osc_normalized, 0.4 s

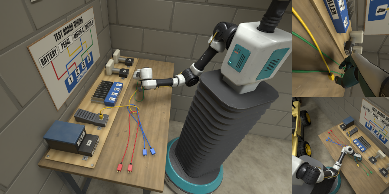R 374 -435 49, -56 -39 -73, 66 -74 -11, 13, tips 15 27 124, 16 68 125, 6 43 74, -10 40 66, -21 39 59. Base. Camera 733 465 782, -30 -67 -68, -93 36 6

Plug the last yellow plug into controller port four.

[-0.062, -0.091, -0.077, 0.309, 0.246, -0.132, 1.00, 0.009, 0.101, -0.031, 0.010, -0.089, -0.032, 0.000, -0.001, -0.012, 0.000, 0.007, -0.014, -0.002, 0.008, -0.014, 0.000, 0.000, 0.000]
